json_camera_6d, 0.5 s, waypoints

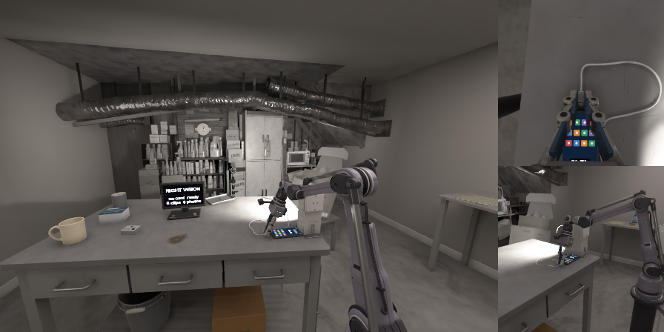R 87 312 797, -35 93 10, -15 -16 97, 11. Camera 465, 0 -99 -17
{"arm": {"position": [0.087, 0.312, 0.797], "rotation": [-0.923, -0.328, -0.202, -0.155, -0.165, 0.974], "gripper": 0.011}}

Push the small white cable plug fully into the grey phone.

{"arm": {"position": [0.100, 0.312, 0.800], "rotation": [-0.923, -0.328, -0.202, -0.154, -0.164, 0.974], "gripper": 0.000}}
